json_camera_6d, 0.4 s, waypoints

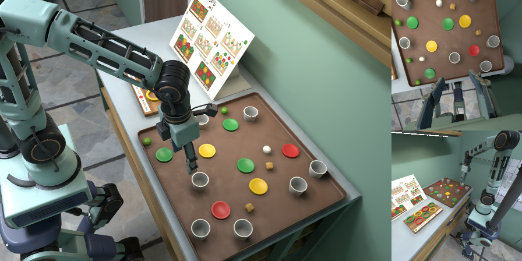R -31 71 877, 6 60 80, 50 68 -54, 71. Base. Camera 918, 4 -65 -76
{"arm": {"position": [-0.031, 0.071, 0.877], "rotation": [0.864, -0.430, 0.262, 0.501, 0.676, -0.541], "gripper": 0.071}, "base": [0.000, 0.000, 0.000]}

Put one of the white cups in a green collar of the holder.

{"arm": {"position": [0.055, 0.009, 0.981], "rotation": [0.834, -0.511, 0.208, 0.534, 0.654, -0.535], "gripper": 0.071}, "base": [0.000, 0.000, 0.000]}
